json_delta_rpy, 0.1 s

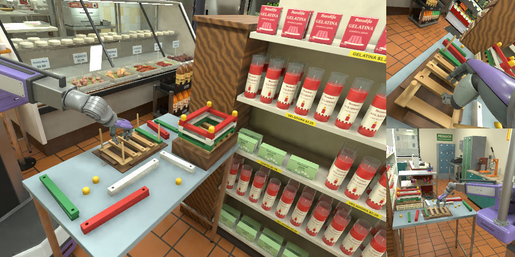R 624 203 75, -1 1 -100, 24 97 1, 34, tips 15 23 122, 24 72 123, 6 72 123, -8 30 72, -18 31 65. Base. Camera 1197 -479 656, -29 81 -50, 92 39 9

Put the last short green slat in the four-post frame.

{"arm": {"position": {"x": 1.8, "y": 15.7, "z": 14.0}, "grip": 0.35, "ring": {"ring_x": -0.9, "ring_y": 0.3, "ring_z": 1.1}, "little": {"little_x": -0.2, "little_y": 1.4, "little_z": 2.1}}}
